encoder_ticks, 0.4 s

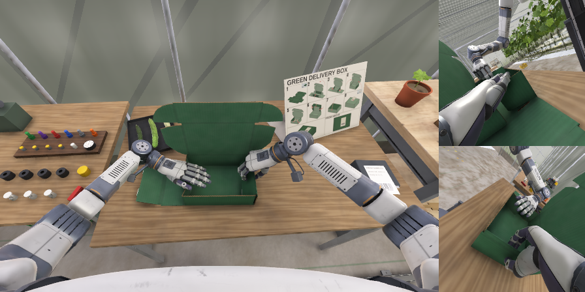R joints 29 39 -46 97 79 -67 -56, 458 -125 863, 1 4 -100, 2 100 4, 24, tips 16 35 123, 24 73 125, 6 74 125, -10 40 61, -22 39 57. L joints 29 27 -40 63 106 -88 -97, 436 122 814, -26 -43 -86, 21 85 -49, 28, tips 50 -105 74, 27 -144 97, 4 -154 102, -17 -145 97, -40 -123 85. Torso joints 787. Base. Head 0 53. Camera 120 -1 1492, 61 0 -79, 0 -100 0
2383,2496,1521,3156,2945,1290,1414,24,16,35,123,24,73,125,6,74,125,-10,40,61,-22,39,57,2375,2360,1595,2761,3257,1051,944,28,50,-105,74,27,-144,97,4,-154,102,-17,-145,97,-40,-123,85,787,0,0,2048,2048,2647

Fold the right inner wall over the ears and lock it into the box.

2374,2496,1532,3140,2974,1298,1384,21,16,37,123,24,71,124,6,72,124,-10,40,63,-21,39,58,2378,2355,1592,2747,3257,1041,956,30,50,-103,77,27,-144,96,4,-154,101,-17,-145,97,-40,-123,85,786,0,0,2048,2048,2646
